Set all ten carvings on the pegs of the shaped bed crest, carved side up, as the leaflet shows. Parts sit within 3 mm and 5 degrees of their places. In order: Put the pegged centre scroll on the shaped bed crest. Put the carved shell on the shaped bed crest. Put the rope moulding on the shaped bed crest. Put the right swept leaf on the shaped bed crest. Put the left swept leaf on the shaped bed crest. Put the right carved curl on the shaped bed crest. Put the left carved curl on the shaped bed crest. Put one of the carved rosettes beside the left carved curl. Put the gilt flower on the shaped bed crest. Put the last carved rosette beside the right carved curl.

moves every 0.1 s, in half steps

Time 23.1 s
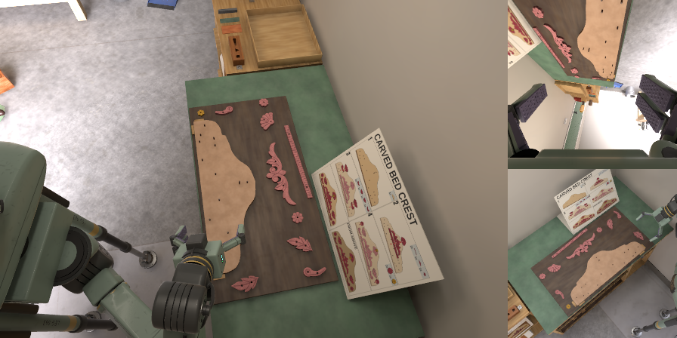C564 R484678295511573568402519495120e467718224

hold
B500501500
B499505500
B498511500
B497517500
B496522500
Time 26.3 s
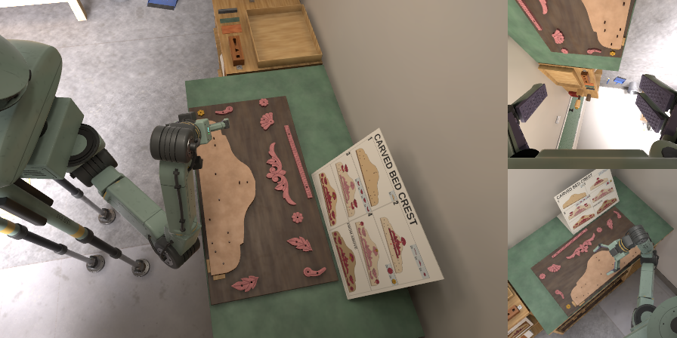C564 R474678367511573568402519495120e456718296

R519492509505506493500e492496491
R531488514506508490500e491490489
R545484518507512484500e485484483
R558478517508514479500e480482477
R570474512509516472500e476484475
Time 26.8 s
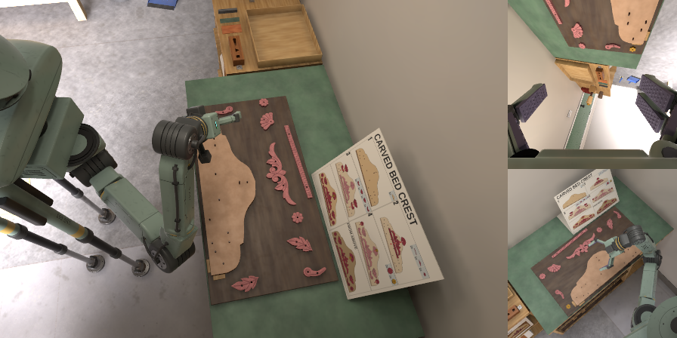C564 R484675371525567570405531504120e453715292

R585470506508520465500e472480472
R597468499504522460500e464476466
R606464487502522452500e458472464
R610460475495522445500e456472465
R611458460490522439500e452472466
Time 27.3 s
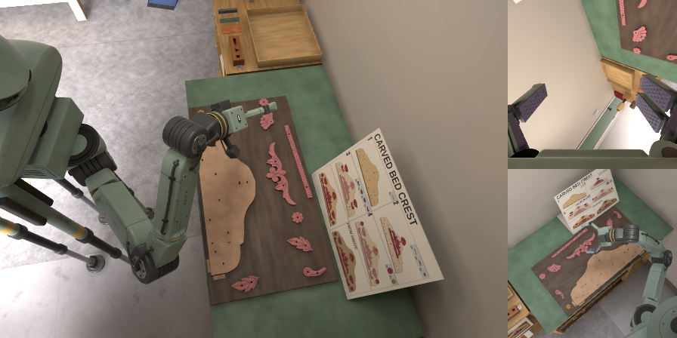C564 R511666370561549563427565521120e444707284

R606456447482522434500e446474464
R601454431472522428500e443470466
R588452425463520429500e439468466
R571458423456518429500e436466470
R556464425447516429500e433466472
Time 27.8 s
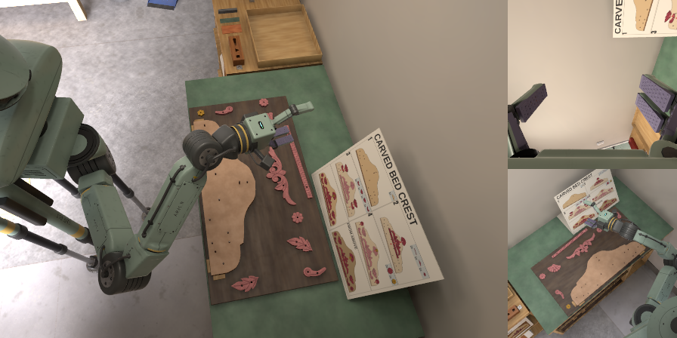C564 R536654352590514541483599504120e429698275

R538472431441512435500e436468477
R524484435434508439500e432468479
R509500444431504445500e434472483
R498516453429500451500e435470487
R490534459429496458500e439474492
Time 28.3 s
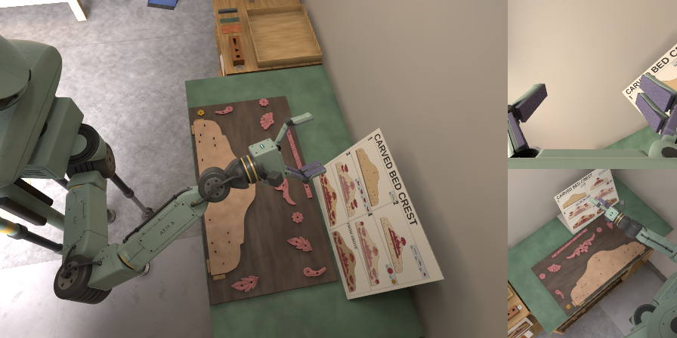C564 R542651336592485537534577446120e411689271

R483550463434494467500
R478560467439492475500
R472570468442488481500
R468576470448486486500e454476501
R468578470454486492500e461486500
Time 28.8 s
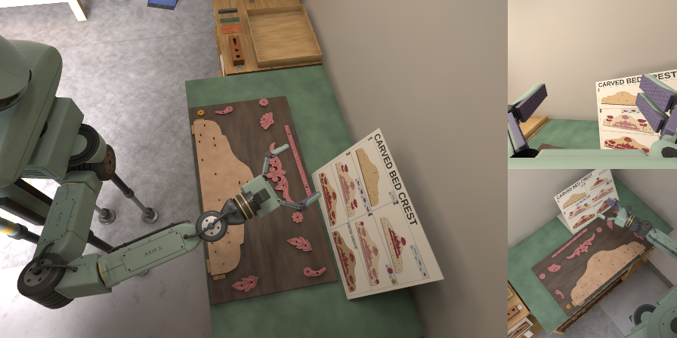C564 R535669327584490553554526420120e397684270

R469574474461488497500e467484503
R469568474467488499500
R472556479473490502500
R478542483480492502500
R485530490487494501500
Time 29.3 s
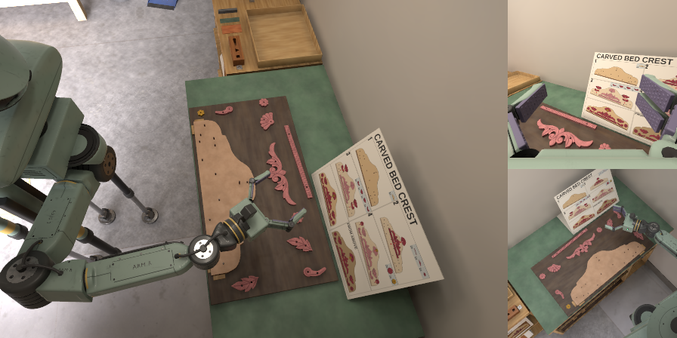C564 R527685321578505562562502421120e390681270

R493516495
R497504499497498502500
R500500500
R500500500500500500500
R500500500
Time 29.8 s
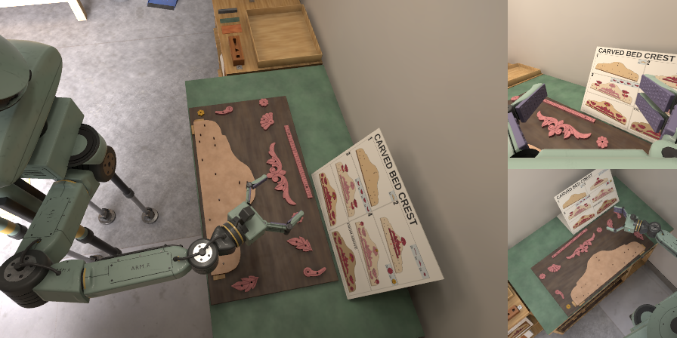C564 R526687320577507563563500422120e389680270

hold
Re502524492
R501500502e503548485
Re507556484
Re506554487
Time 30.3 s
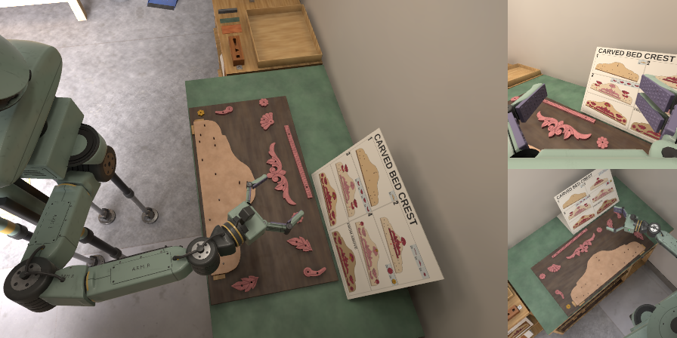C564 R526687320577507563563500422120e390688268

Re507554489
Re508554490
Re509556492
R500500500e510558494
Re514558496
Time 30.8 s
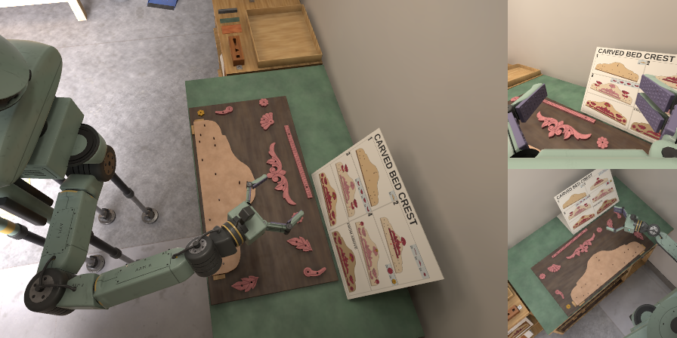C564 R526687320577507563563500422120e392703265

hold
hold
hold
hold
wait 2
R503520524500500500462
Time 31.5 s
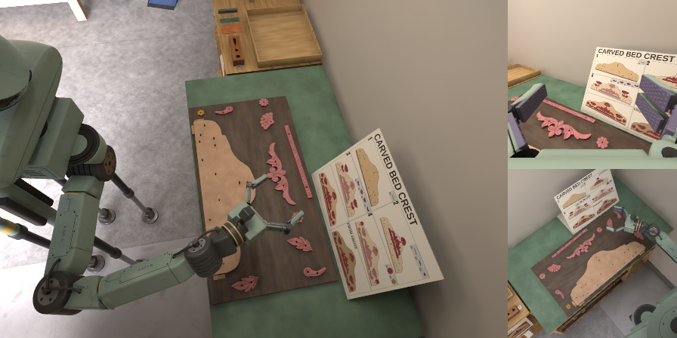C564 R526687320577507563563500422120e393707265

R506540545498502501500
R507546547496508505500
R504538539491516512500e504498500
R502530531484520521500e523532500
R504526523479522531500
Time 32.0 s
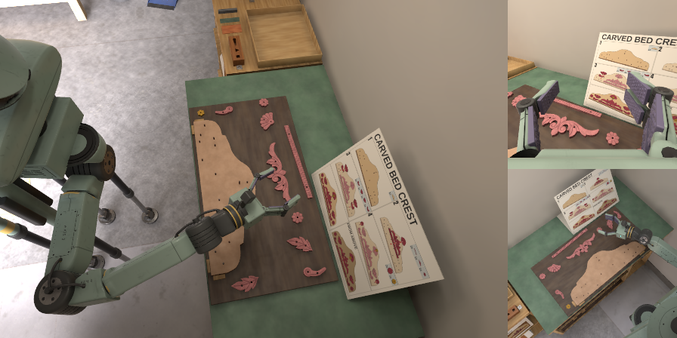C564 R527697331581517556557500418089e395708265

R506522515477524539500e560508507
R501514513477520539500e577528508
R504520502479518540500e554456513
R501514509479514543500
R499510510481514543500
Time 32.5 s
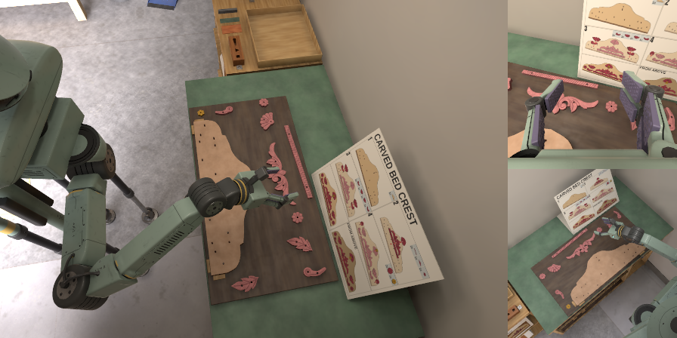C564 R528702335575556534542499409082e409697268

R500514507481514543500e556420532
R499512505483512542500e561438536
R498510508484512544500e563436544
R498510508486512543500e565446548
R498508508486510543500e573468550
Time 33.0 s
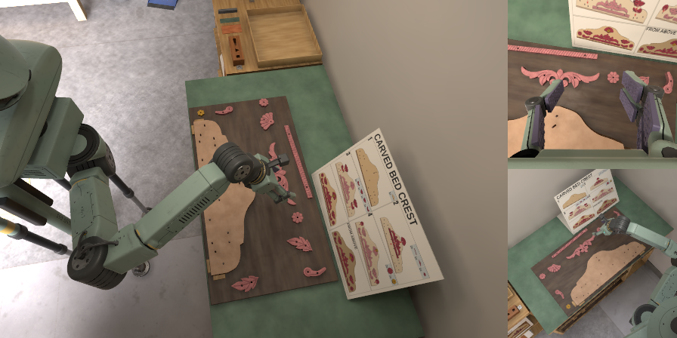C564 R527705337549586516531500405082e425678279

R497508506487510545500e575476553
R497510506487510545500
R499508505489510544500
R498510508490514543500
R500518521494530534500
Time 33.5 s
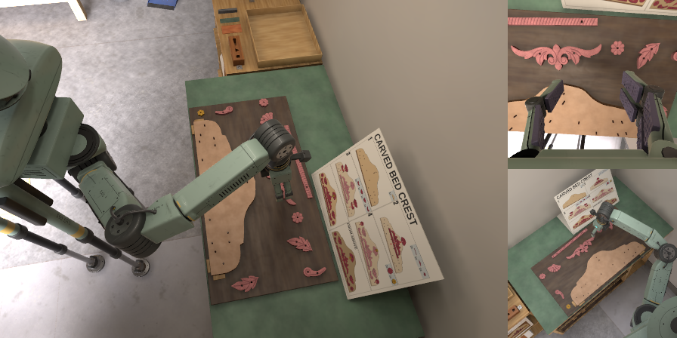C564 R527707339510599503520501402082e444672295

R501530534497548523500
R504540546500568512500
R506548554499582503500
R506550557500588500500e519508517
R506548554499584498500e520522511
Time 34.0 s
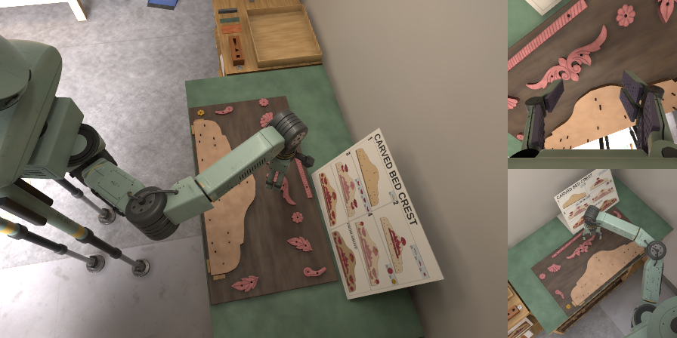C564 R528718351500600500457500410082e452672304

R506540543492568491500e518518510
R505528527483548482500e512510509
R503516517474528476500e509502511
R503512510468518473500e511500515
R504508507464514475500e512490525
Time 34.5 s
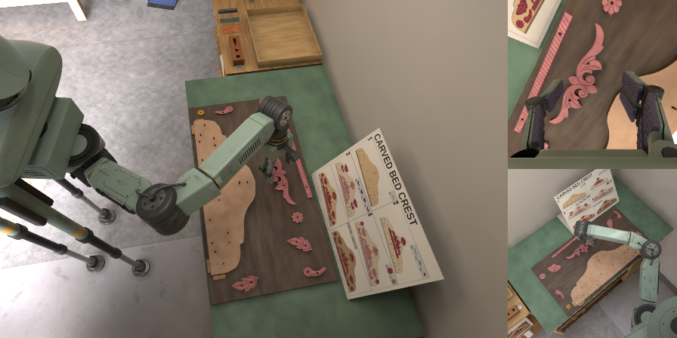C564 R529726358515597480424498435082e456674307

R502508508463514476500
R501510509461514477500
R502510511460514479500
R503514512460516484500
R504518514460520484500
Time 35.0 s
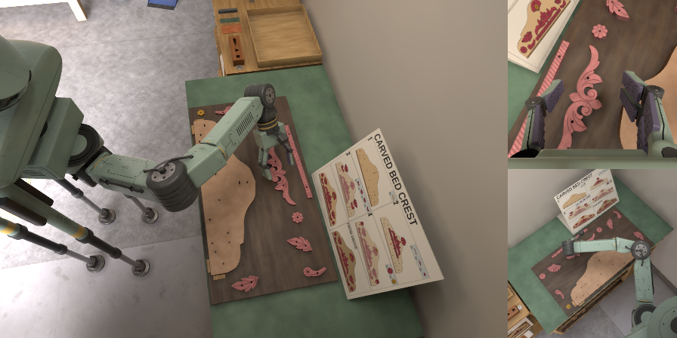C564 R529729361527578444415493448082e462669322

R502520515465522488500
R498524517470522492500e534516578
R500530516482522497500e529522564
R501532513491522501500
R499520505498512501500
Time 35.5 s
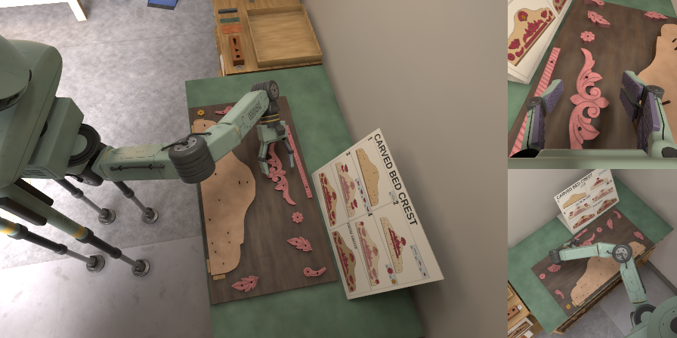C564 R530736365517561423405488469082e470675340

R499506503500504500500
R500500500
hold
hold
hold
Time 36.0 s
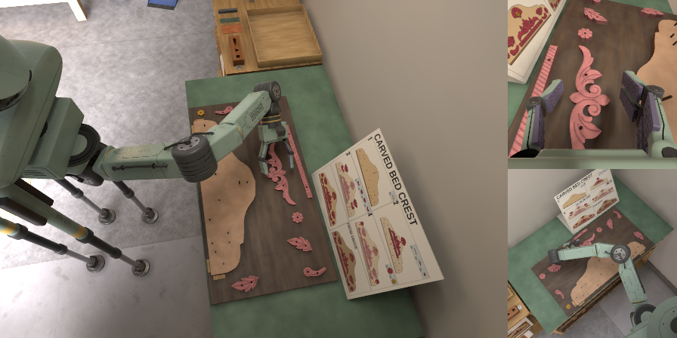C564 R530737365516561423405488471082e471676341

R499516498
R501532497
R501534497
R500528500
R498522501
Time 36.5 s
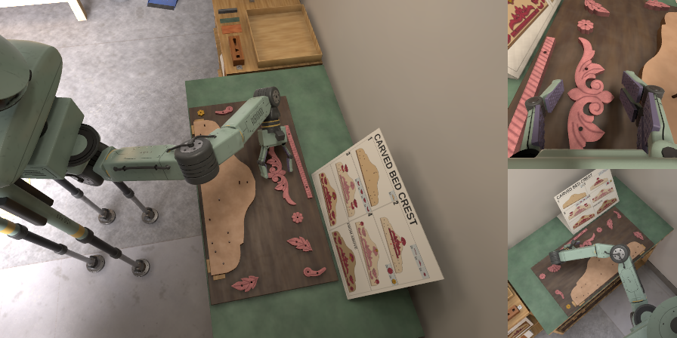C564 R530743365516561423405488471082e472679340

R500516500
R500508500
hold
hold
R500500500500498500460
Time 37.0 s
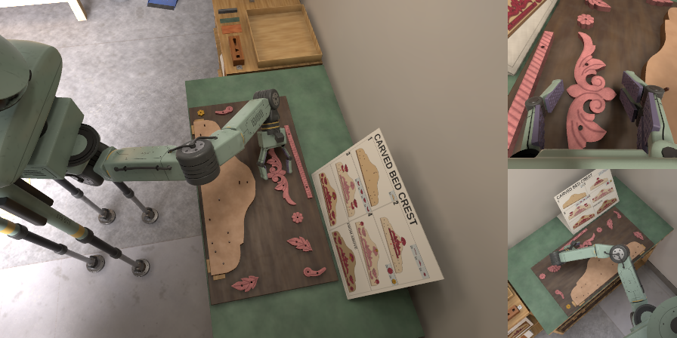C564 R530745365516561423405488471082e472680340

R500500500500498500460
R500500500500500500460
R502500499500500500460
R502500499500500500490
R500500500500500500490
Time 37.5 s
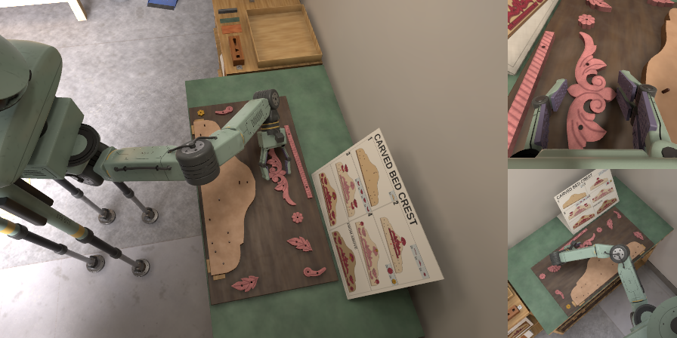C564 R530745365517561423405488470072e472680340

R500496500500500500490
R498474501
R496452498500494500500
R491454496500478500500
R486466496500460500500
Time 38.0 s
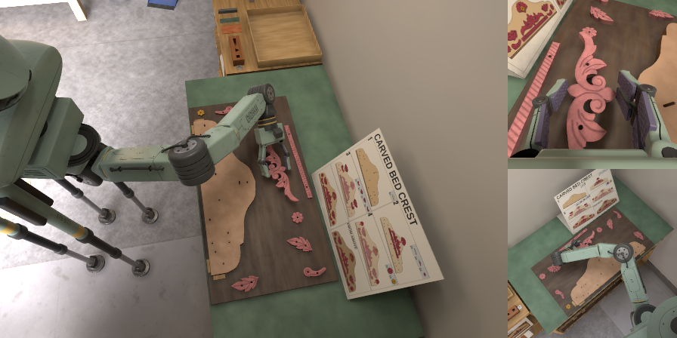C564 R528737364525561425409488460071e469674337

R483476494500446500500
R476480491500438500500e455476408
R474486492500436500500e458514385
R477492493500436500500e458542376
R478494494500434500500e449556377
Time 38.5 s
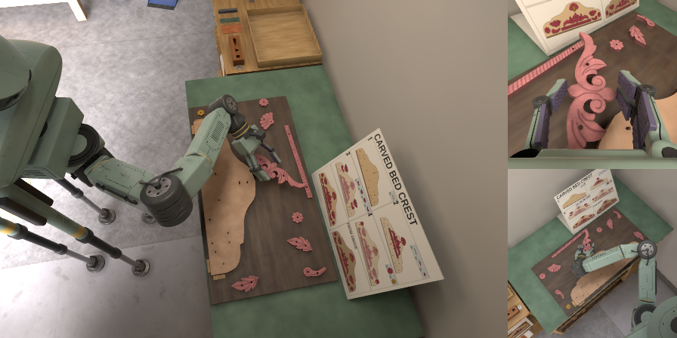C564 R522733363563561453448489415071e458672311

R478496494500434500500e435562378
R477498493500434500500e419562383
R478498494500434500500e402548393
R476498495500434500500e389538405
R475500496500434500500e379532416
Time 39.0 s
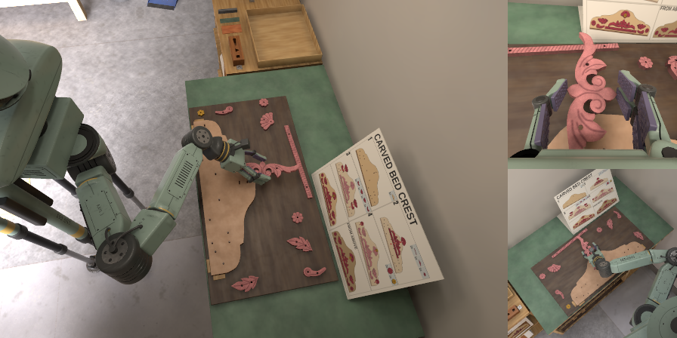C564 R515732361579561499508488401071e434685282

R475502496501432502500e375530430
R476502495501432502500e384524448
R479500496503438501500e406506470
R479502496503444501500
R480500493503448501500
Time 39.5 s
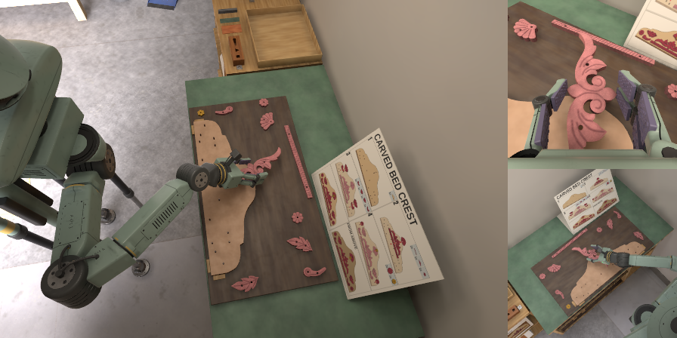C564 R509732360566561543562487422071e407689270

R483500491503450501500e472558484
R484500493501452502500e495610480
R479504496501446502500
R472502496501436502500
R469502495501432502500
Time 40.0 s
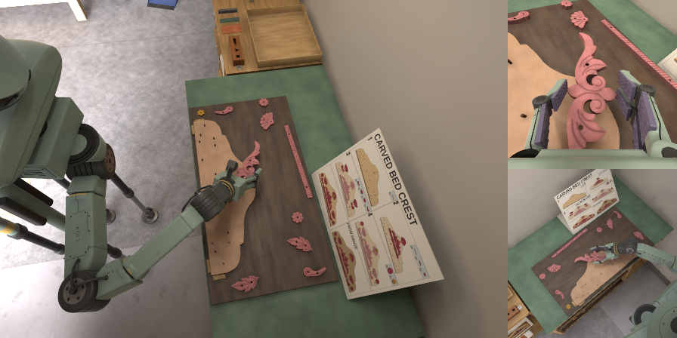C564 R502732358536561570592487464071e405712267

R466502494502432503500
R465502492502436503500
R465500492499440503500
R470502492499452503500
R473502493499464503500
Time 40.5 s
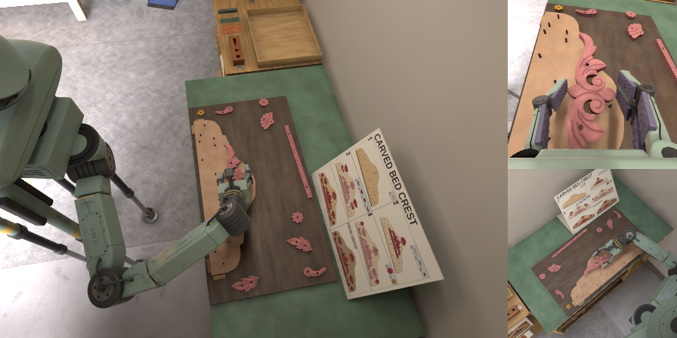C564 R493732356496561579598487515071e417722270

R458506488499480503500
R434510478499490503500
R439518480
R468528489
R489524497
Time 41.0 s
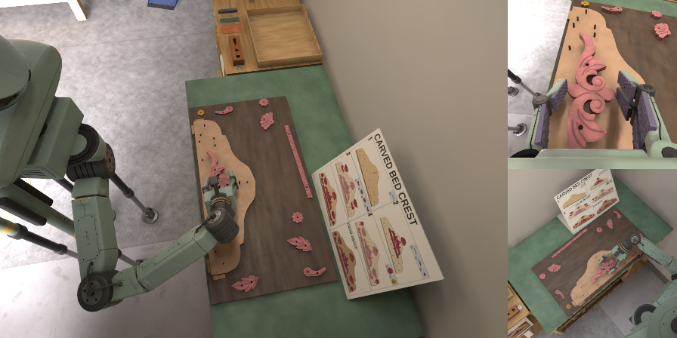C564 R481737352490561579597488521071e409726269

R497508499
hold
R500500500
hold
R502502499
R502504496500498500500
hold
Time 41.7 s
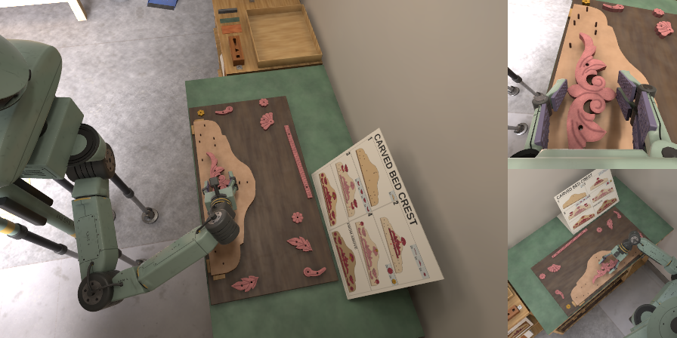C564 R481738352489561579597488522071e409727269

R502504499
R500506500
R500508500
R500508500
R500510500
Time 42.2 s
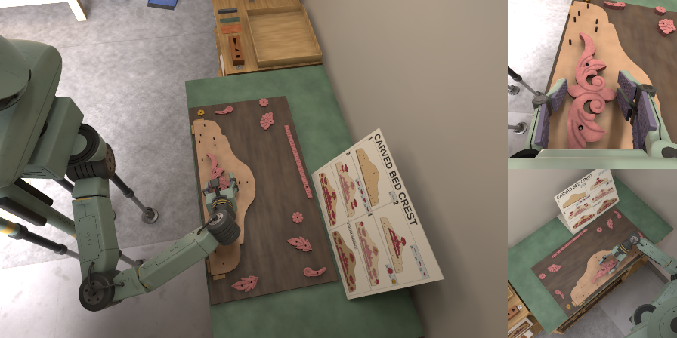C564 R482739351489561579597488522071e409728269

R500512500
R500512500
R500508500
hold
hold
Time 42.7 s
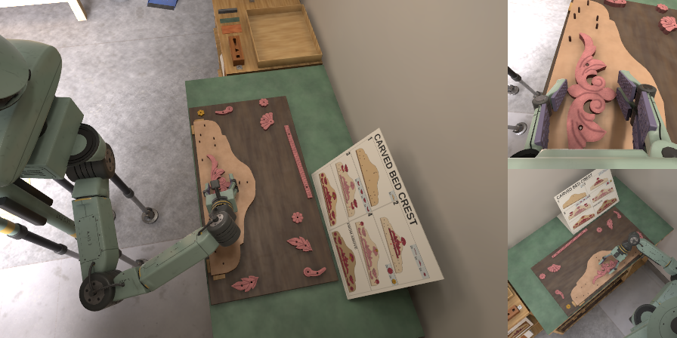C564 R482741351489561579597488522071e408729269

R500504500500500500510
hold
hold
hold
R501490502499500498500
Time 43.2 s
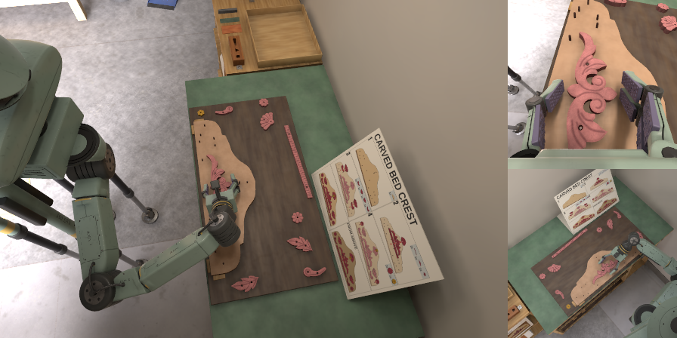C564 R482742351489561579597488522081e408730269

R504466507499498498500e515472498
R511452519495490499500
R524460541490476499500
R536476562484464496500
R542488575480452493500
